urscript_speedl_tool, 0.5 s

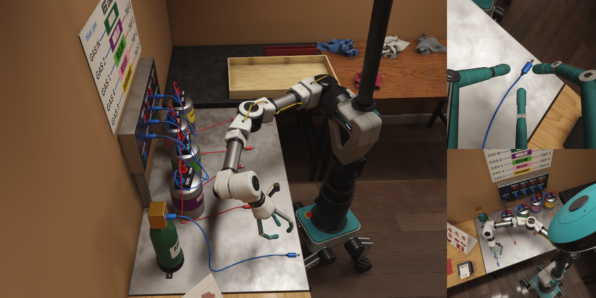R 182 1046 639, 46 89 1, 19 -9 -98, 38, tips 0 -26 200, 22 13 199, -21 12 199. Base. Camera 1181, -2 70 71, 100 2 0

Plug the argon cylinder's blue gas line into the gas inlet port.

speedl(in_tool([-0.033, 0.045, 0.139, -0.01, 0.09, 0.21]), a=5)
rq_move(200)
set_thumb([0.000, 0.000, 0.000])
set_index([0.000, 0.000, 0.000])
set_middle([0.000, 0.000, 0.000])
set_base([0.000, 0.000, 0.000])
